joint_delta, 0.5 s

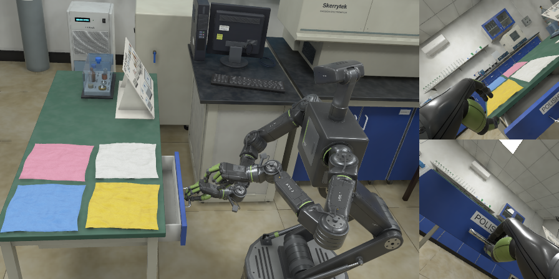R joints 43 13 -90 78 -57 -70 111, 574 22 694, 85 7 -52, 52 5 86, 0, tips 14 45 123, 17 54 125, 3 51 123, -10 43 56, -22 42 51. L joints 78 70 -78 137 20 -61 76, 498 208 935, 58 -9 -81, -80 12 -58, 42, tips 15 -18 124, 24 -75 125, 6 -76 125, -10 -40 66, -21 -40 59. Torso joints 281. Base. Camera 666 1420 1918, -9 -83 -55, -99 5 9

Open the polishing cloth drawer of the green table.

R465529495589477450460500t506533481i503482492m502487492r500500500l500500500 L500500500501499499500501t500500500i500500500r500500500l500500499 B500500500
